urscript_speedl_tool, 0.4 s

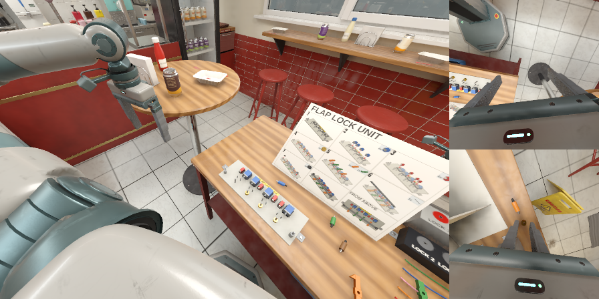R 685 532 266, 0 100 0, 98 0 18, 30. L -253 343 393, 0 100 0, -88 0 48, 128. Base. Camera 573, 0 74 67, 100 0 0

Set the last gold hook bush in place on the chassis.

speedl(in_tool([-0.005, -0.003, 0.047, 0.00, 0.00, 0.00]), a=5) # right
rq_move(196) # right
speedl(in_tool([0.000, 0.000, 0.000, 0.00, 0.00, 0.00]), a=5) # left
rq_move(0) # left
set_base([0.000, 0.000, 0.000])
